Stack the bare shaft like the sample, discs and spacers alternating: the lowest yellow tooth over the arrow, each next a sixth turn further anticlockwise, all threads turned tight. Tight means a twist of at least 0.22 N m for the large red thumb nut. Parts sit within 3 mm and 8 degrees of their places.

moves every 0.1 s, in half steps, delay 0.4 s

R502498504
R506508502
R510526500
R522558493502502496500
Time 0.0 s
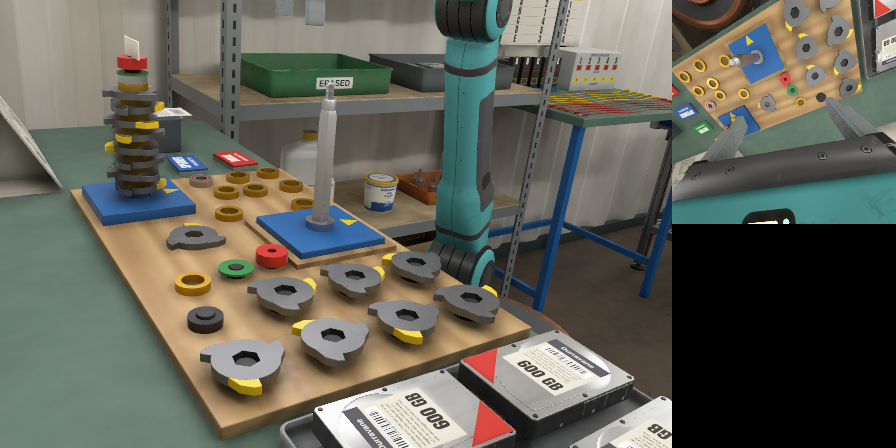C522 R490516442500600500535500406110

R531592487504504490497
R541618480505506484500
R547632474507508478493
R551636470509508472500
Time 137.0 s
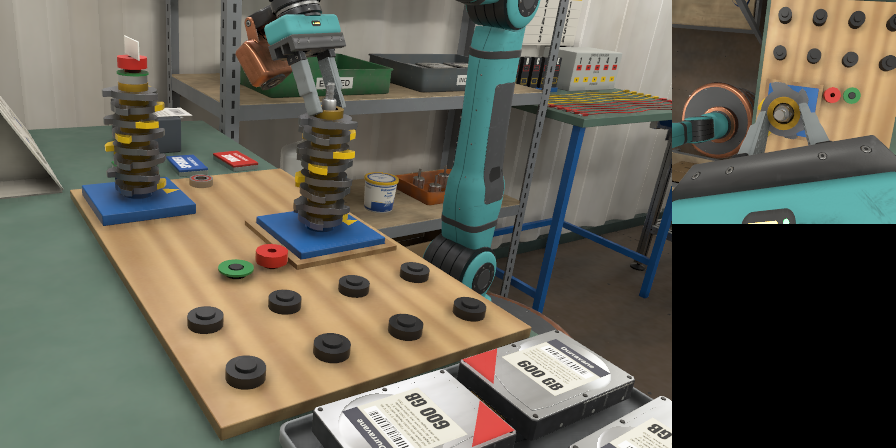C522 R500548468536589473439500421043

R500462504
R490460510
R477466521
R450488544
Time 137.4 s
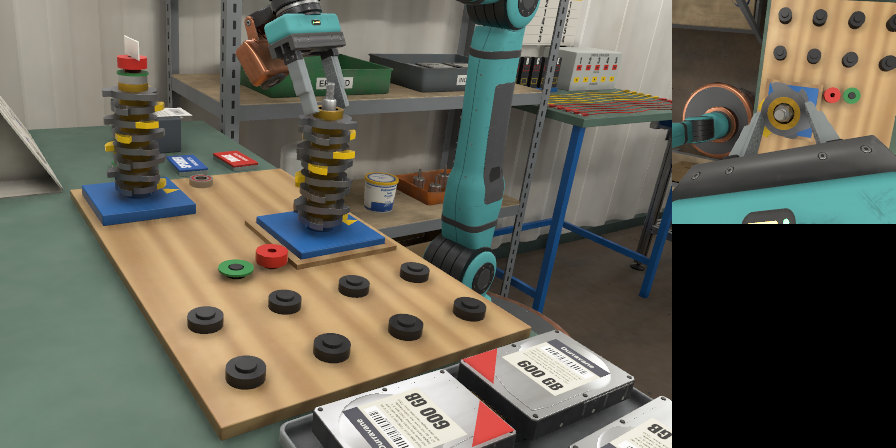C522 R500547468536589473439500421058

R427510565
R410540580
R404564588
R406582588
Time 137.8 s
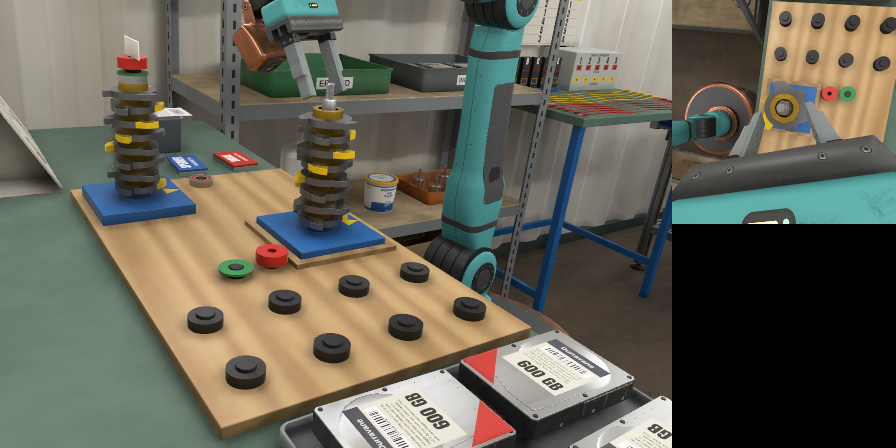C522 R498542469536589473439500421058

R408592590
R410596588
R410596590
R410594590
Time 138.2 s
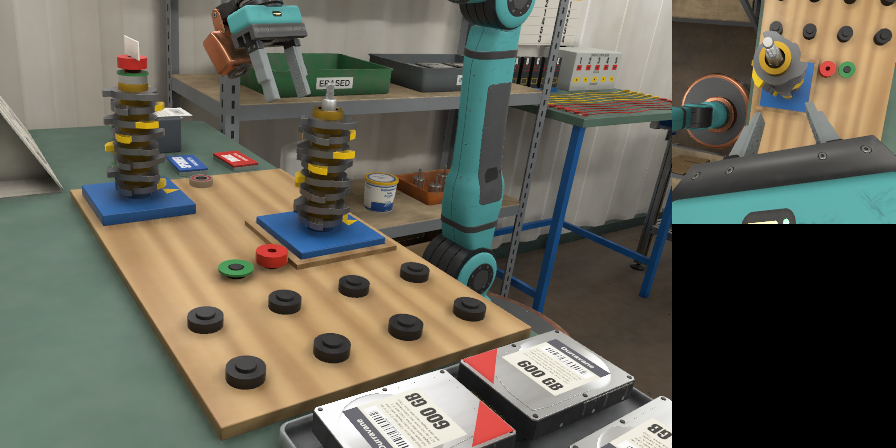C522 R484548482536589472439500421058

R408590592
R406584594
R406580592
R418568580
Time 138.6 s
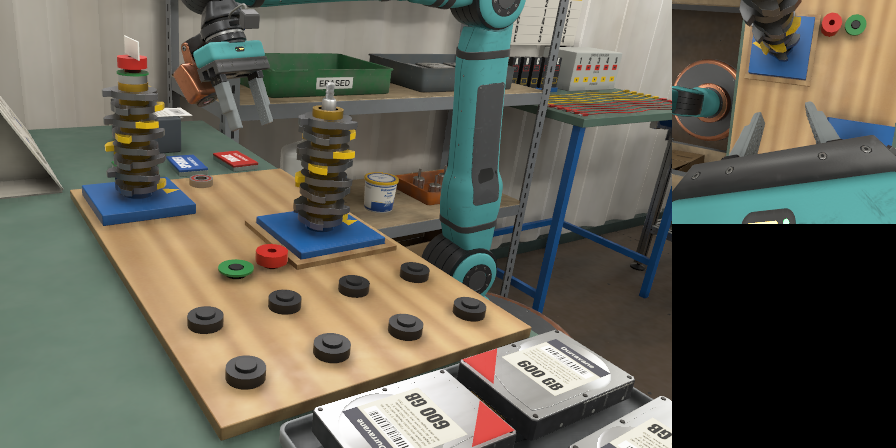C522 R469564496536589472439500421058

R435558563
R458540542
R475526525
R487514513
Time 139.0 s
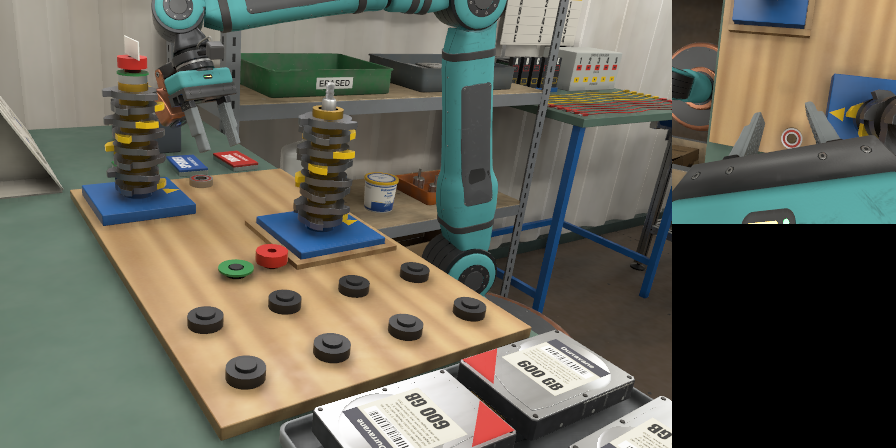C522 R454578511536589472439500421058

R494506506
hold
R500500502
hold
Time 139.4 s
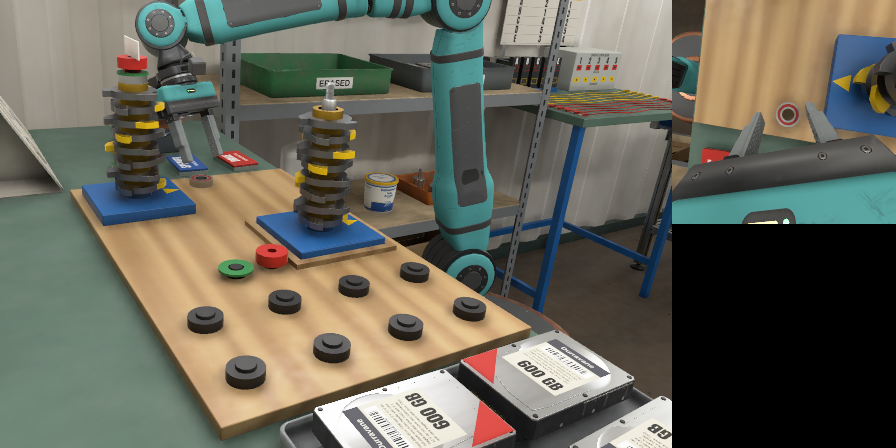C522 R447584518536589472439500421058

hold
hold
hold
R502498498
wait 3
R502514498
R502528496
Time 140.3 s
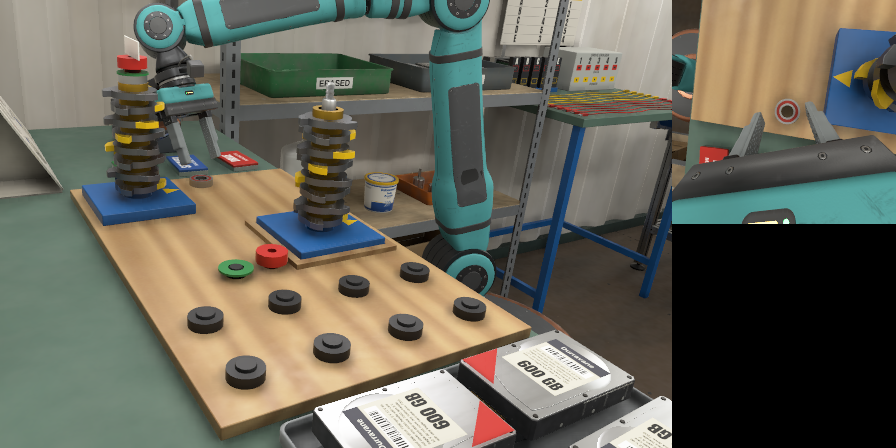C522 R446585518536589473439500421058

R502542494
R502544496
R502536498
R502524500
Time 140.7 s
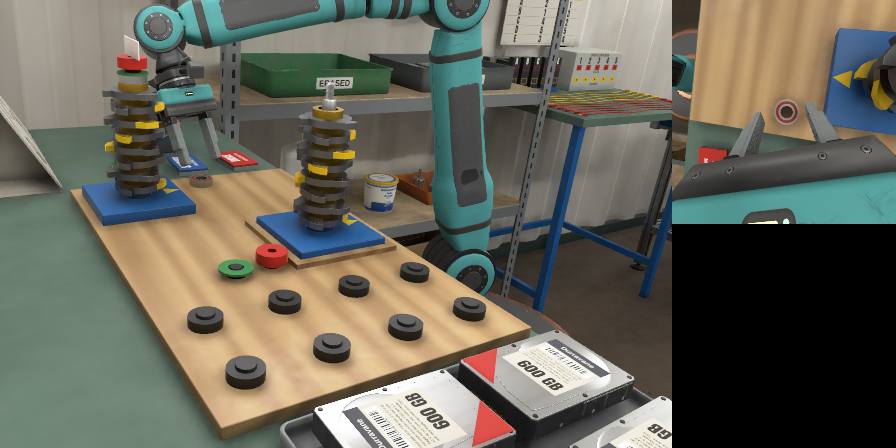C522 R446586518536589473439500421058

R504512502
R504506502500500500471
hold
hold
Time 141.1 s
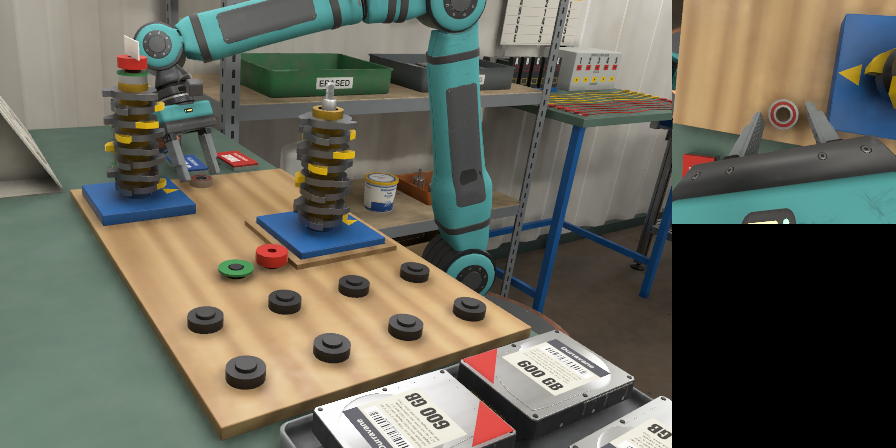C522 R446593517536589473439501421058

hold
R500496500
R500478500
R502456498
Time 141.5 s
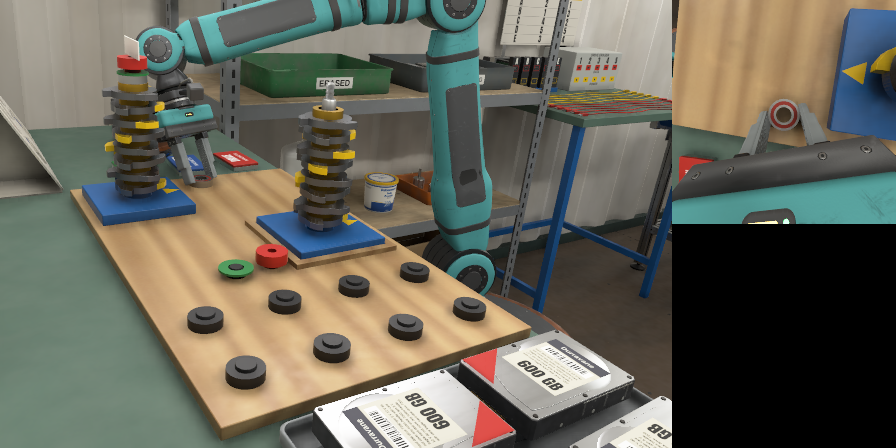C522 R446595517536589473439501421041

R510432496
R520416489500496500500
R539398474500492502500
R558384461500488502500
R580376446500484502500
R591376438500482500500
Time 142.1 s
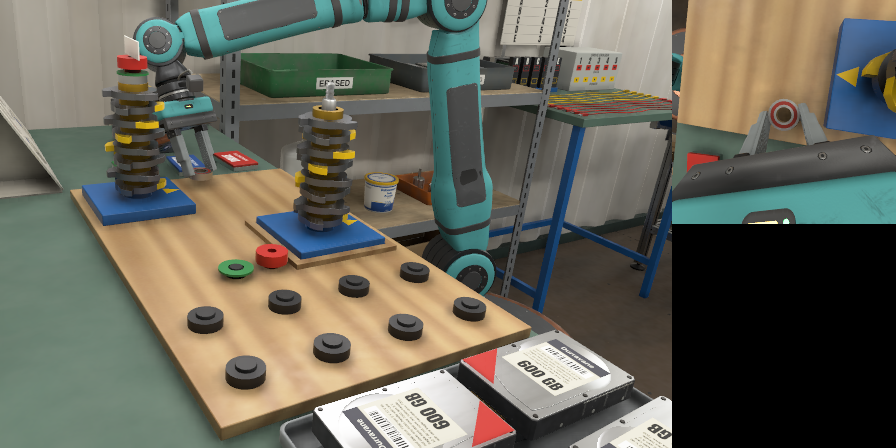C522 R446590517536589473439501421041

R597382429500480500500
R599388425500478500500
R602392419500478500500
R602396415498478498500
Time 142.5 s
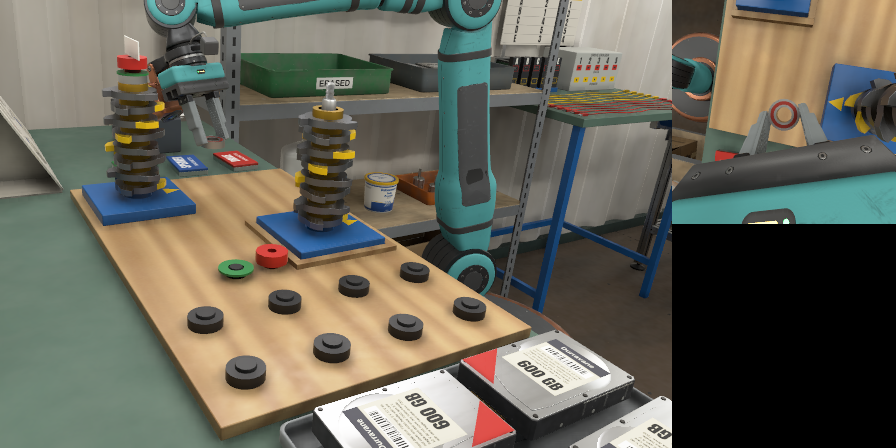C522 R454572512536590475443500418041

R604402409498478496500
R602406405498480496500
R603414399498482496500
R601424395498484496500
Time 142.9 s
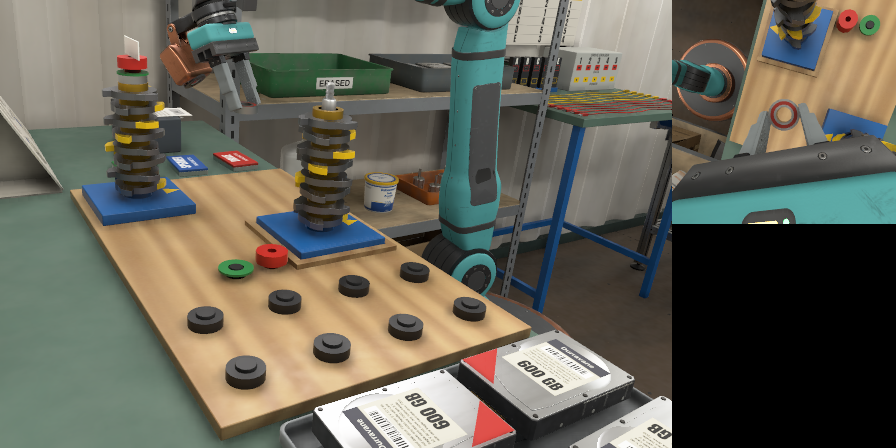C522 R469554500538590480453500412041

R592446404498488496500
R576468418498492498500
R555488443
R536500466
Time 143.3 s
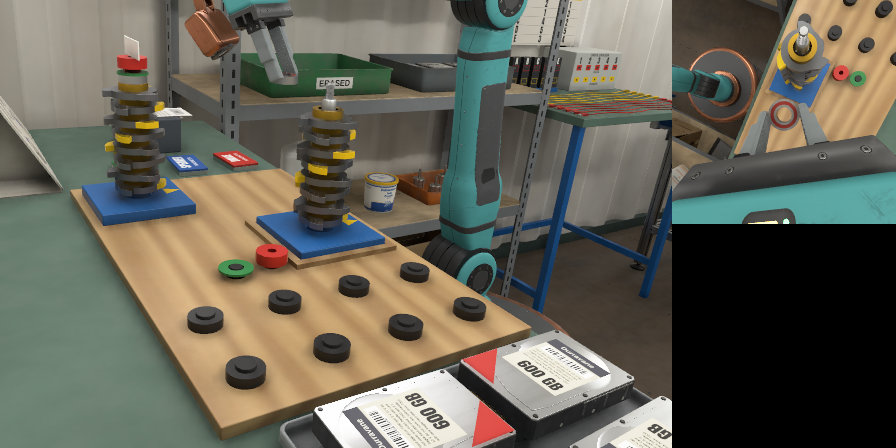C522 R485539485541590484464500407041

R519504483
R510504494
R504500498
hold
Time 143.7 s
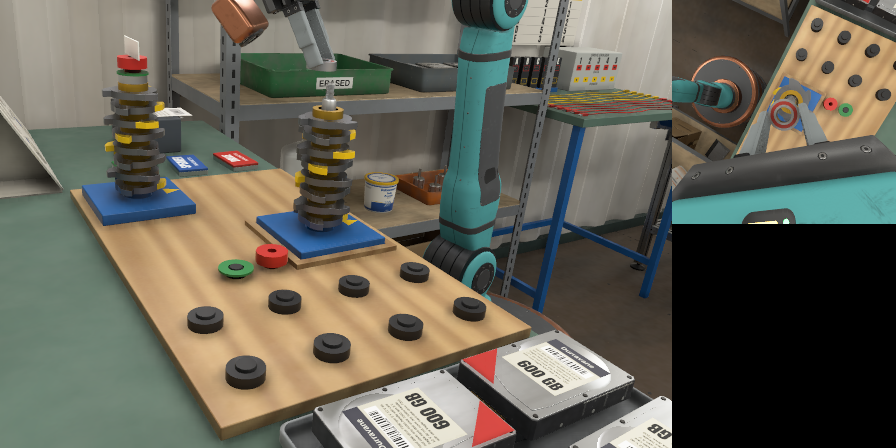C522 R498532470543590487469500405041

hold
hold
hold
hold
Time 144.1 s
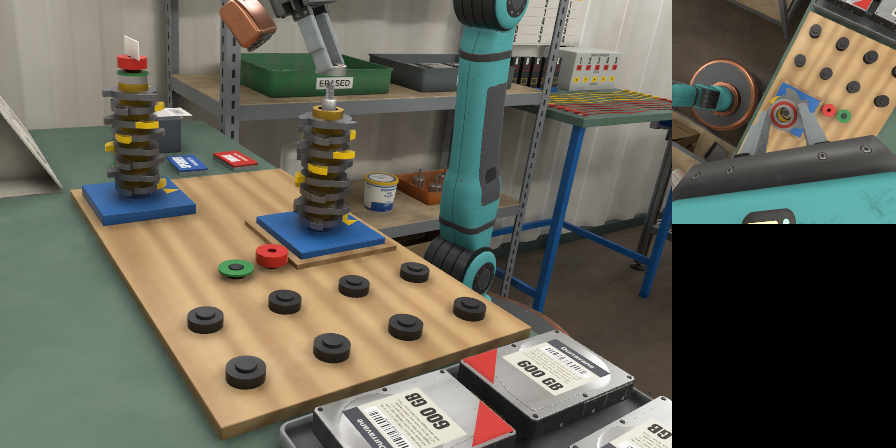C522 R501533468543589486469500405041

hold
R502498504
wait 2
R502518502
R502538500
R502552500
R502552502
R500544502
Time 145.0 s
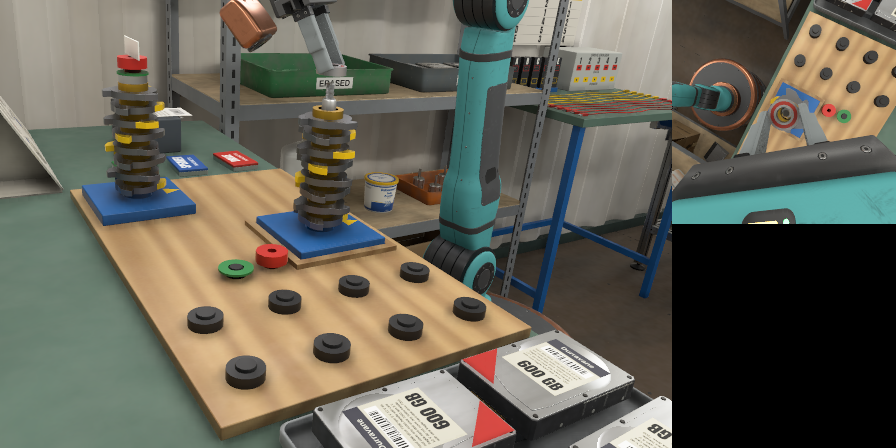C522 R501533468543589486469500405041

R500532502
R500520502
hold
hold
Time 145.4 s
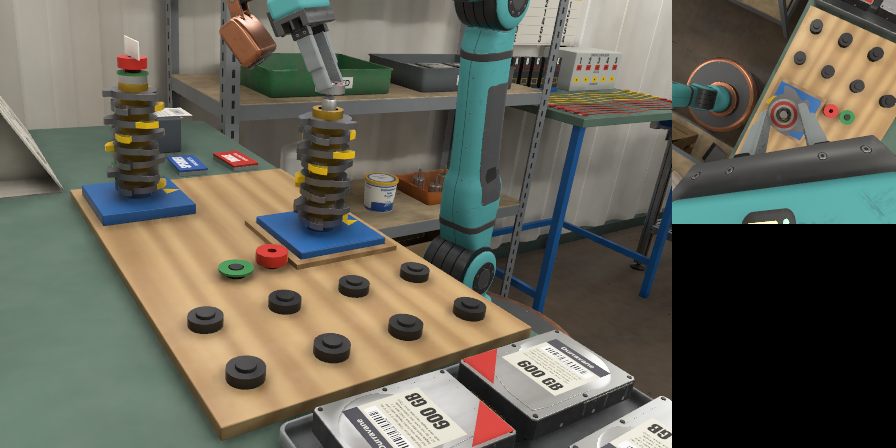C522 R501540467543589486469500405041

hold
hold
R502494502500500500516
R502490502
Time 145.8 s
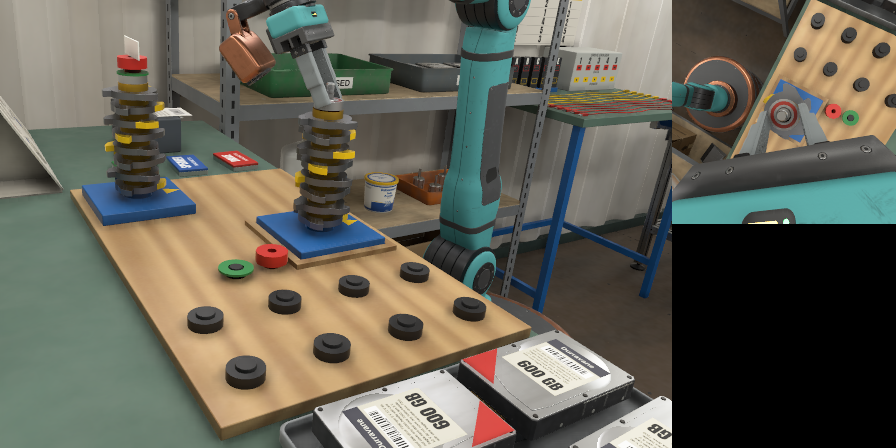C522 R501545467543589486469500405041

R502476502
R498462504
R488458507
R470464507
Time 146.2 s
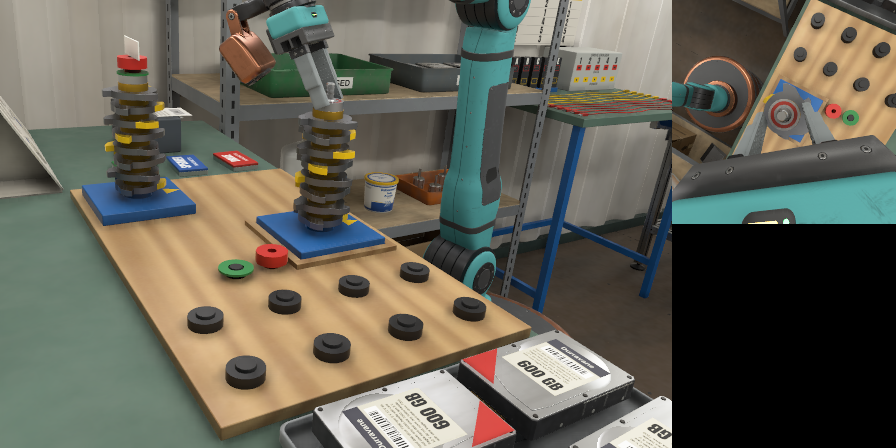C522 R501545467543589486469500405057

R438482499500498500500
R411504486500494500500
R400534457500492500500
R405562430500488500500
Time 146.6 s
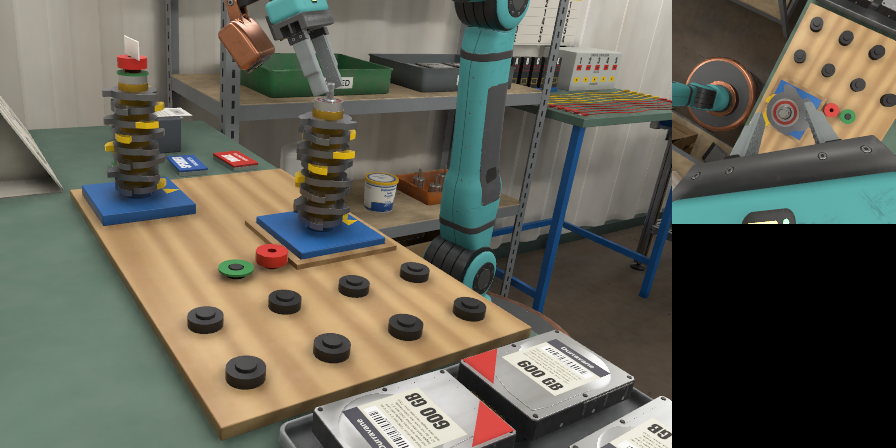C522 R500540468543589486469500405057

R426584409500486502500
R445598398500484502503
R461606396500484502500
R473614397500486500500
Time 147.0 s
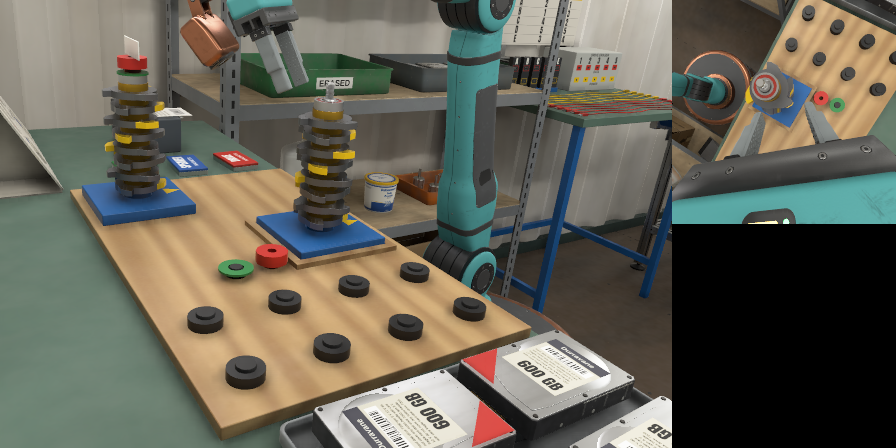C522 R486541464543589487472500404057

R484622403498488498500
R490624414498490498500
R497614438
R500596460
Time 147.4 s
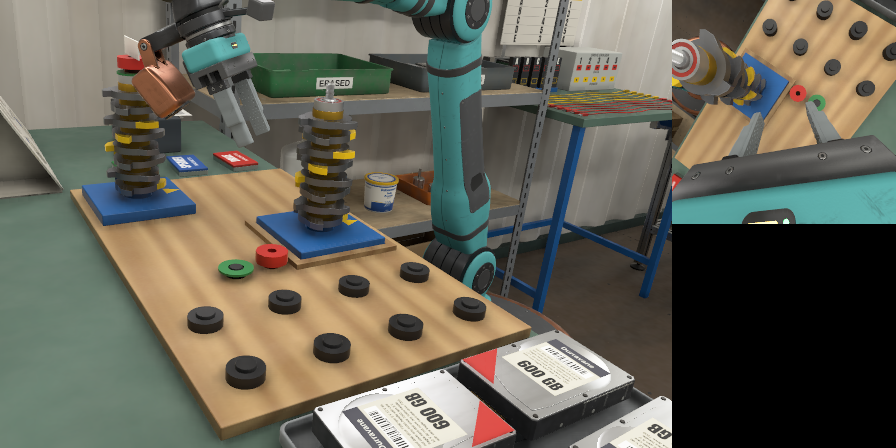C522 R477557448544590492481500402060

R501566480
R502542492
R502520500
R500508502
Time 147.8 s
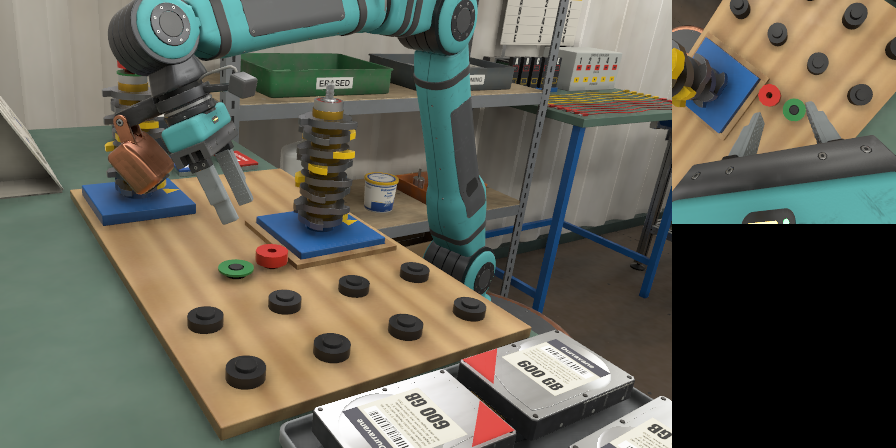C522 R475577434545589494486500401060

R500502502
R500500502
hold
hold
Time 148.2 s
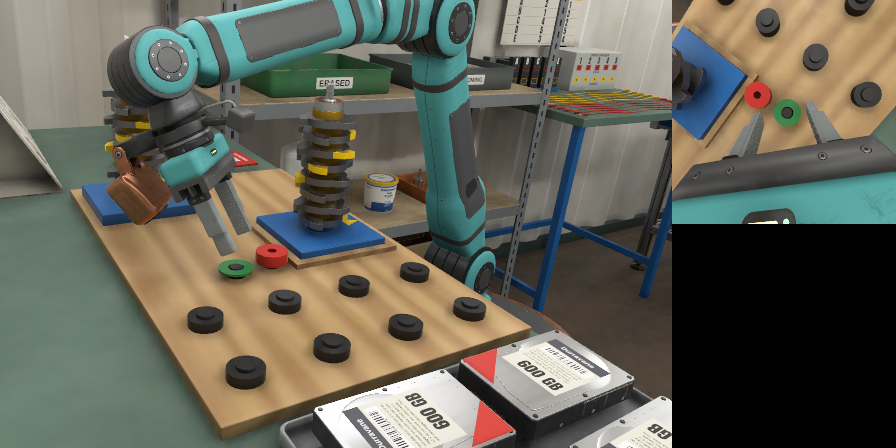C522 R475585432545589494486500401060

hold
R502512502
R500528500
R500542500
R500544500
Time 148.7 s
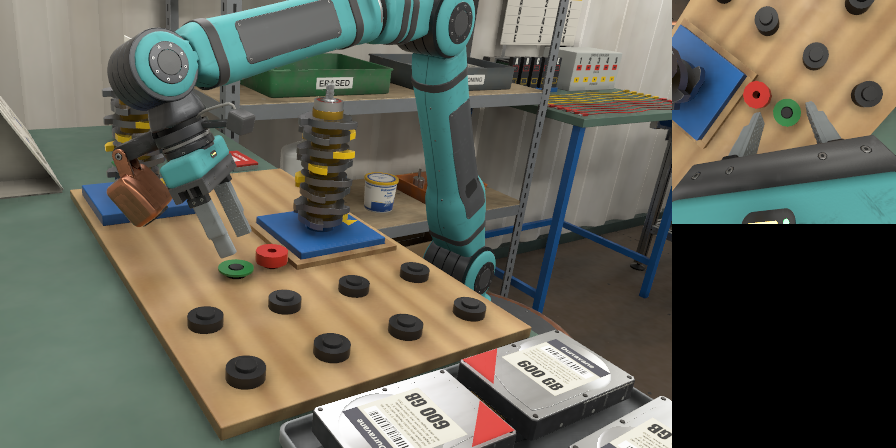C522 R475585432545589494486500401060

R500534500
R502524502
hold
R502506502500500500473
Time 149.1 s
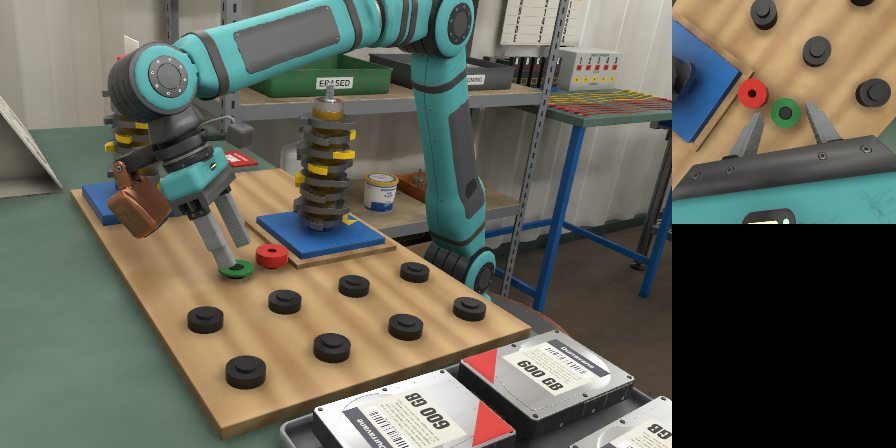C522 R474590432545589494486500401060

R500500502
hold
hold
R500496502
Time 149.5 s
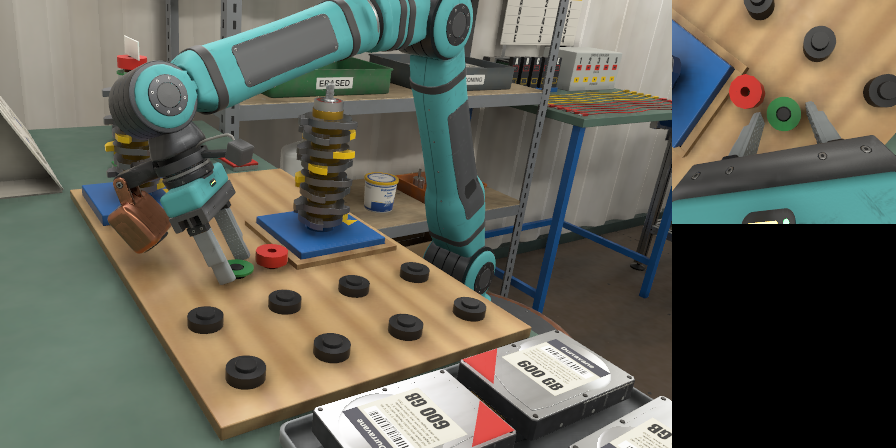C522 R475595432545589494486500401056

R502480502
R502458502
R506434504
R512416505
R521394515500502500500
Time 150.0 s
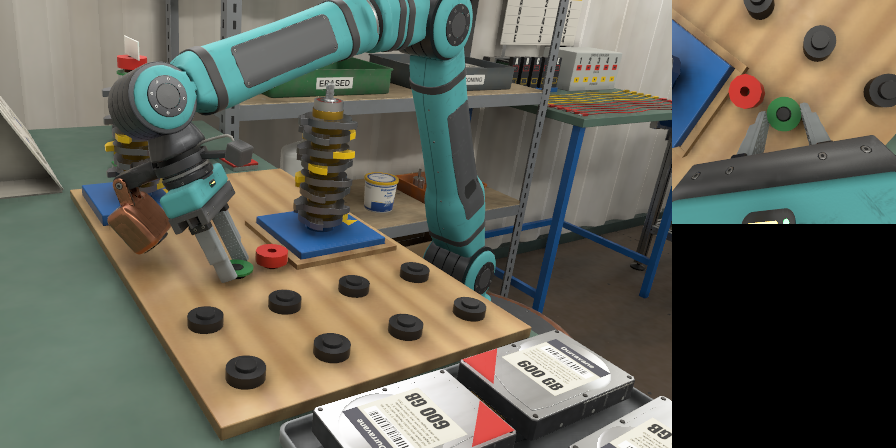C522 R474595432545589494486500401045

R527374525500506500500
R532360541500508500500
R533358555500510500500
R535360566500512500500
